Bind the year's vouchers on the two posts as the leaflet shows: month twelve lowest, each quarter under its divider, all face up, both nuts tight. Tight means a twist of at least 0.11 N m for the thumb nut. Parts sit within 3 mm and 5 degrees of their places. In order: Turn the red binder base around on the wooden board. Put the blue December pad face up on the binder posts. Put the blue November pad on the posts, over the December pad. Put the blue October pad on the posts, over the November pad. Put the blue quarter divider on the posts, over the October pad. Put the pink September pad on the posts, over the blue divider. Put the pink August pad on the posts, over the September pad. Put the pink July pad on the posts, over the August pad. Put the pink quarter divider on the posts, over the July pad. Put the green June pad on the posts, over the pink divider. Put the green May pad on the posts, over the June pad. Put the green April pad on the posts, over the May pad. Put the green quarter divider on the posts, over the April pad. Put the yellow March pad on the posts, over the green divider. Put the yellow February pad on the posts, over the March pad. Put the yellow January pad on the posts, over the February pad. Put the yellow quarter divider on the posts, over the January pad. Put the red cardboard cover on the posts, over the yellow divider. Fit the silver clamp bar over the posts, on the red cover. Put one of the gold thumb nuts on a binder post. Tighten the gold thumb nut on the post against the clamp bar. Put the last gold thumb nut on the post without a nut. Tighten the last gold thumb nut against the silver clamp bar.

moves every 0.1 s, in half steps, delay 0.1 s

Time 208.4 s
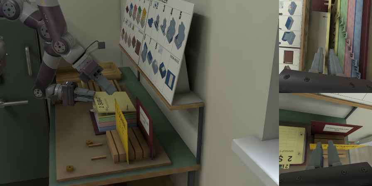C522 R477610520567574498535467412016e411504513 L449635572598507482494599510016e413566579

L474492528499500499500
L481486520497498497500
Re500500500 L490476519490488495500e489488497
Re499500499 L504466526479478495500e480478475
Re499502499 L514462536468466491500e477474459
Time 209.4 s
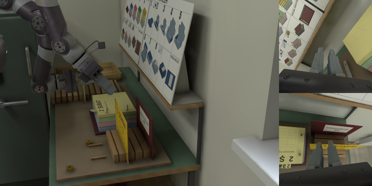C522 R477610520567574498535467412016e410504513 L450620593593499538518590459016e408554567

Re499500499 L480468550446438484500e476432465
L475470547446438484500
L471472542446438484500
L470474541446438484500
L470476538446440484500
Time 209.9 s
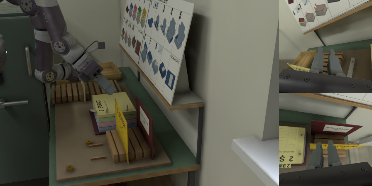C522 R476610520567574498535467412016e410504513 L444613606560518578558558442016e404534563

L468480537444440486500
L470482535444440486500
L470484532444440486500
L473488530446440484500
L474494528446440484500
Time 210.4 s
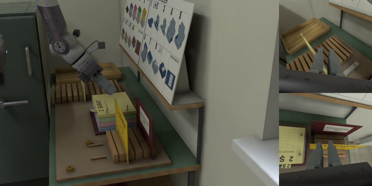C522 R477610520567574498535467412016e410504513 L437609615520555581590522463016e401513575

L477500526444440486500
L480504523444440486500
L485508519447444486500
L488512516453450486500
L491510514464462490500
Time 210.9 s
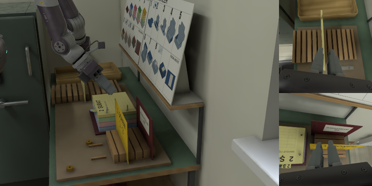C522 R477610520567574498535467412016e410504513 L432611622493589545599501513016e399502593

L494508508476476492500
L496504504488486495500
hold
hold
hold
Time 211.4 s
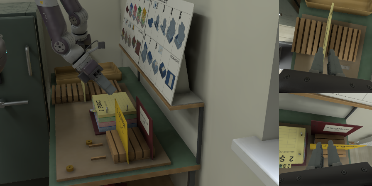C522 R476610520567574498535467412016e410504513 L431612623491592537598500522016e398501597

L497508503
L497518506
L497526511499500501500
L495532512
L496536514
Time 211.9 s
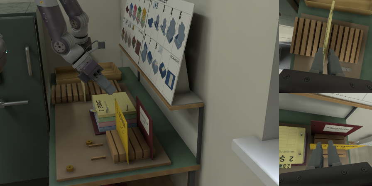C522 R477610520567574498535467412016e410504513 L431618625491593537598501522016e401505599

L494534514
L494528511
L497518508
L496508504
L497502500
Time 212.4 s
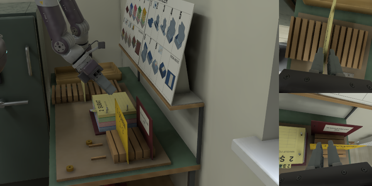C522 R476610520567574498535467412016e410504513 L430625628491593537598501522016e403510601

hold
hold
L497498500500500500485
hold
hold
hold
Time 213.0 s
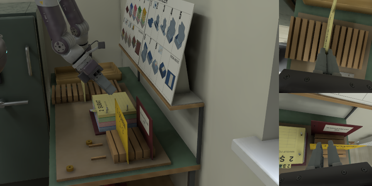C522 R476610520567574498535467412016e410504513 L430625628491593537598501522006e403510601

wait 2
L500492500
L500484500
L499470499
L499456496
L501434489
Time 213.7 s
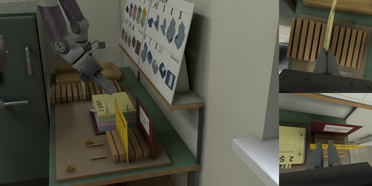C522 R477610520567574498535467412016e410504513 L430619627491593537598501522006e401506601

L503416479
L506402471
L508394464501500499500
Re511498503 L508396461504504502500e472470484
L509406462508508503500
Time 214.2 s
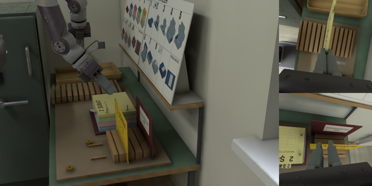C522 R476610520567574498534466412016e411504513 L432594619491592538598501521005e389491594

L510430467518520502500
L509456471529530506500
L510476475539540511500
L511492477546546512500
L511496477548550511500
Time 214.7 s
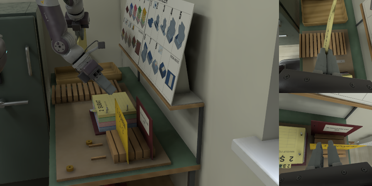C522 R477610520567574498535467412016e411504514 L436583611504573569599508486006e387490583

L513494472548550511500
L513496472548550511500
L514498471549550510500
L514498468548550511500
L516498467548550511500
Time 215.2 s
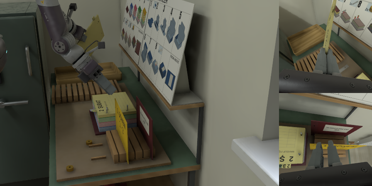C522 R476610520567574498535467412016e411504514 L440582604533541585583530453005e389498568

L517502465548550511500
L518506463548548511500
L519512461548548511500
L519518459549550510500
L518526457549550510500
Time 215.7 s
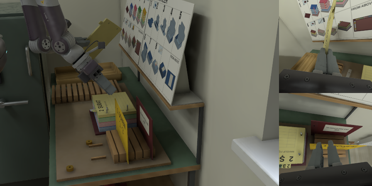C522 R477610520567574498535467412016e411504514 L446585593569509572552562442006e393512558

L518532457549550512500
L516540456549548512500
L517550453549548510500
L518564451549550510500
L517578453548550511500
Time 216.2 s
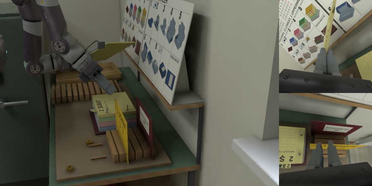C522 R476610520567574498535467412016e411504514 L452600577596492526517592464006e400534558

L512592454548548511500e549600534
Re500502500 L511602455545546511500e549600539
L509602459539540511500
L506592468534532507500
L501566480522522504500
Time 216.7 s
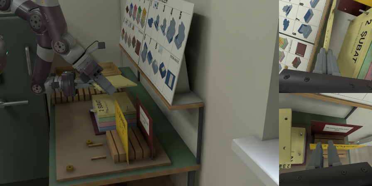C522 R477610520567574498535467412016e411504513 L455626565599498487502600496006e409559568

L500540492513512502500
L501518499507504502500
hold
L500498503500500500500
hold
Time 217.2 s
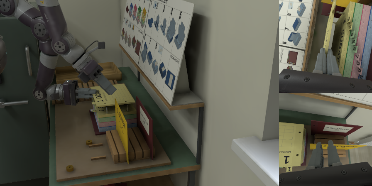C522 R477610520567574498535467412016e411504513 L455630564599500483500600500006e409563571

hold
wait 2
L500500500500500497500
L504504499
L504506499
L501508499
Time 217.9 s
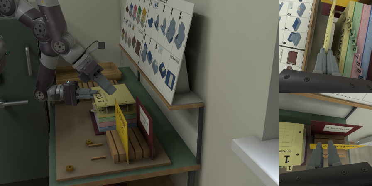C522 R477610520567574498535467412016e411504513 L456631564599499483501600500006e409565571

L500508500
L499510501
L499510501
L497506500
hold
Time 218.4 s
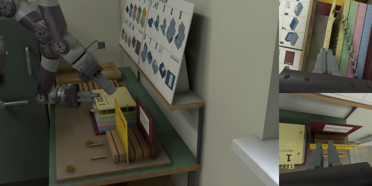C522 R477610520567574498535467412016e411504513 L456634564599499483501600500006e409567571

hold
L499498501
L499498501500500497500
hold
hold
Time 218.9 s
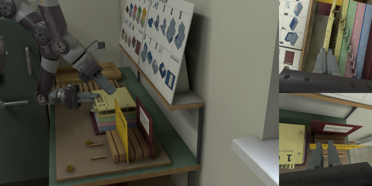C522 R477610520567574498535467412016e411504513 L456634564599498483502600500006e409568571

L497502500
L497504500500500500500
L499500501504500502500
L499496501507500505500
L499492501508500506500
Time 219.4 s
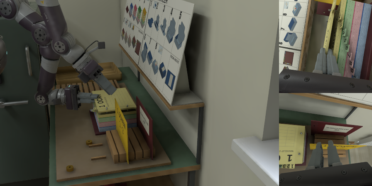C522 R477610520567574498535467412016e411504513 L456635564599502483499600504006e409567571

L499490499510500505500
L499490499508500503500
L500492500
L499496501503500500500
hold
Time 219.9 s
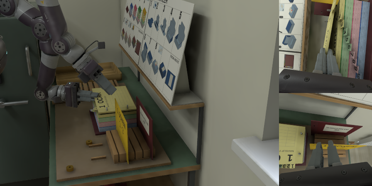C522 R477610520567574498535467412016e411504513 L456634564598506483496599509006e410563570

hold
hold
R500498497503508500500 L497496500500500500514
R502498493506520500500 L499496501500500500510
R505500488510536502500 L499498501
R508500482513550502500 L497498503
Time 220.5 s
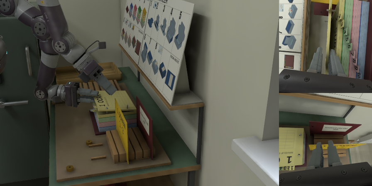C522 R477610518566575494525470408016e412504515 L456633564598506484495599510020e410563571

R511500477517562504500 L491498511
R510500472520572504500 L483498520
R508500474520576504500 L474498531
R507500475520576504500 L468498539
R507502475520576504500 L468498539
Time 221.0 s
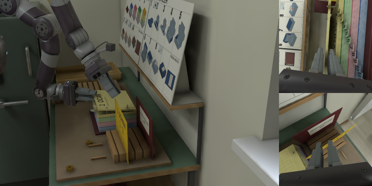C522 R481611512551581470465488407016e419505519 L452633569598506483495599510016e410564577

R507502475520576504500 L471498531
R507502478520576504500 L476490521
R505502479522574504500e517514495 L478480512e488486516
R504502483520568504500e525524483 L483462505497500500500e481462506
R504502486517558504500e515518492 L489446499494498503500e482440495
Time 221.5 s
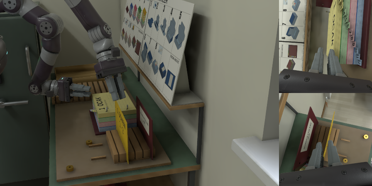C522 R483612506522589461413501451016e426509516 L446630576598506483495599509016e408560583

R502500490513540502500e512516492 L508438500485492511500e485416486
R500500494507524502500 L525438504474486518500
R499500499503512500500 L539444508460478528500
R499498499 L548452511450472537500
L545456511445468541500
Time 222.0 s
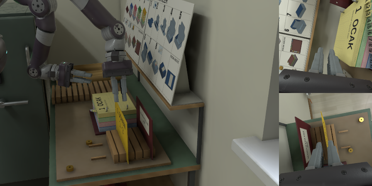C522 R484612504510593464403502477016e428512514 L452615577597521493478596484016e405532579

L539458508444468542500
L534460505442468544500
L530460503444468542500
L524462503448472538500
L520466501457476533500
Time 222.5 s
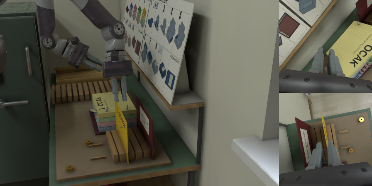C522 R484612504510593464403502477016e428512514 L462605578583556499459559430016e397503582

L511476501470482524500
L507484499482490516500
L503492500491496508500
hold
hold
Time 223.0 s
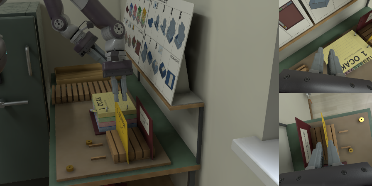C522 R484612504510593464403502477016e428512514 L465600578573568495461536415016e394498585

R499508496
R500522492
R502536487
R502544482
R501540483
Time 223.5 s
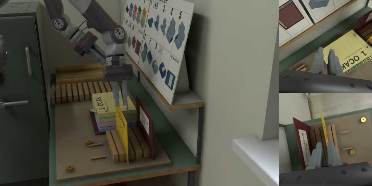C522 R485618501510593464403502477016e431517513 L465600578573568495460536416016e394498585

R501528489
R500514494
R499502499
hold
hold
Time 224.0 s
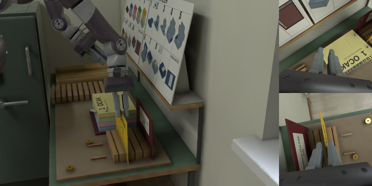C522 R486624499510593464403502477016e432520512 L465600578573568495460536416016e394498585

hold
hold
R499498501499500499484
hold
hold
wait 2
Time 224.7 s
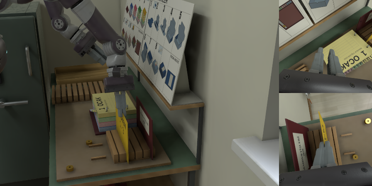C522 R486624499511593464403502476001e432520512 L465600578573568495460536416016e394498585

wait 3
R499496501
hold
hold
R499492501
R499484501
R500472503500500500500
R500456506
R497436511
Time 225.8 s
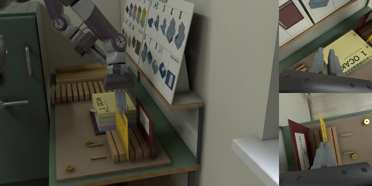C522 R486620500510592463403501476001e431517512 L465600578573568495460536416016e394498585

R495418518
R490404528
R484394533
R483396532497498500500
R482410527493492498500
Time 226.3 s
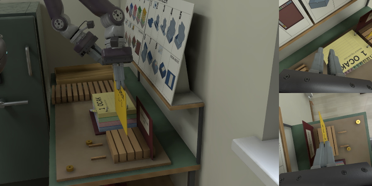C522 R483593507512592463403502475001e421501514 L465600578573568495460536416016e394498585

R480438510483482496500
R478466493472474493500
R475492482461464492500
R474508477454456491500
R477514483451452488500
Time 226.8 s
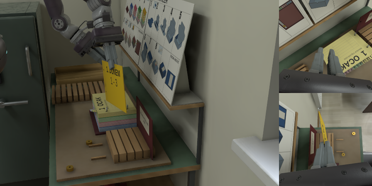C522 R478585506527580447412499453001e412494519 L465600578573568495460536416016e394498585

R479516495451450488500
R480516507451450488500
R481516517451450488500
R482516527452450489500
R478518536452450489500
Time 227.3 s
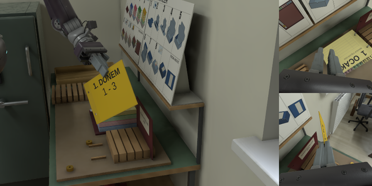C522 R473590508566543439444475421001e410503529 L465600578573568495460536416016e394498585

R477522543451450488500
R476526551451450488500
R474532558451450488500
R473536565451450488500
R471540569451452488500
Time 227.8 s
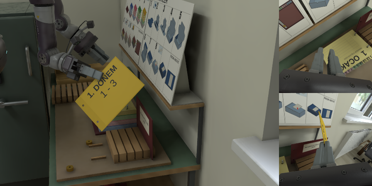C522 R466598523593511464477442422001e410524542 L465600578573568495460536416016e394498585

R471544572451452488500
R472548574451450488500
R475552574451450488500
R478556574452450489500
R479558575452450489500
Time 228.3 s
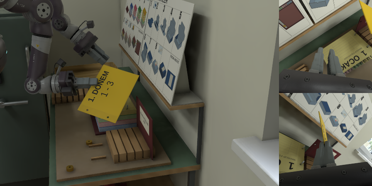C522 R460611541600494504497415447001e410550547 L465600578573568495460536416016e394498585

R482558573451450488500e516564461 Le501500499
R485556567451450488500e514548444 Le503498500
R488550559455454489500e514532441
R490544549462460491500
R494532535473472494500
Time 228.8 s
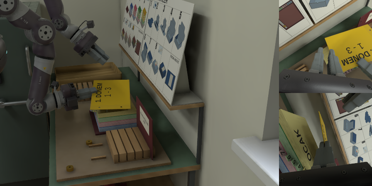C522 R456627561586495552500400491001e414562537 L465600578573568495460536416016e394498585

R496518520483482496500
R500508508490490498500
hold
hold
hold
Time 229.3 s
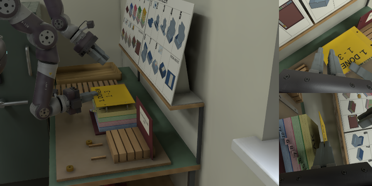C522 R456630564581499559499400499001e416563534 L465600578573568495460536416016e394498585

hold
hold
R501502499
R503506500497502500500
R503506503
R503506506500500500500
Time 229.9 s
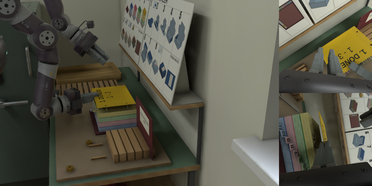C522 R457631564581499558499400500001e416564534 L465600578573568495460536416016e394498585

R501508504
R500510500
R499508499
R499504499
R497502500
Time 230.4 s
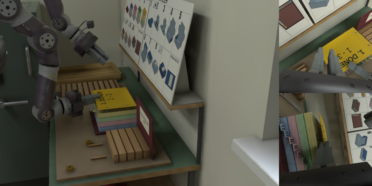C522 R457633565581499559499400500001e415566534 L465600578573568495460536416016e394498585

hold
hold
hold
R499496499501500501500
R499494499503500503500
R500492500503500506500
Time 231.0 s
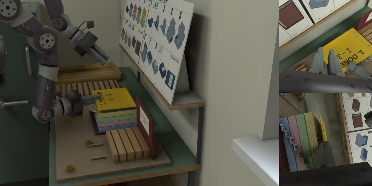C522 R457633565581500558501400499001e415566534 L465600578573568495460536416016e394498585

R500492500504500507500
R499490499505500509500
R499492499505500509500
R500492500504500507500
hold
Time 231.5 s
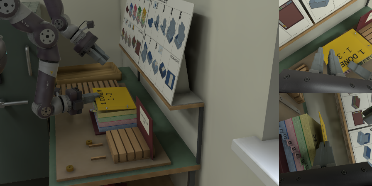C522 R457631565581504559509401495001e416561534 L465600578573568495460536416016e394498585

R500496500501500501500
hold
hold
hold
R497498500500500500516
hold
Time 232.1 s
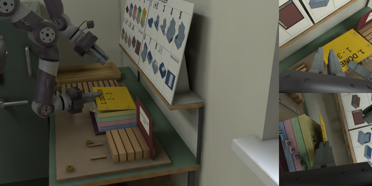C522 R458631565581505559510401494012e416561534 L465600578573568495460536416016e394498585

hold
hold
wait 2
R493498507
R485498516
R479498527
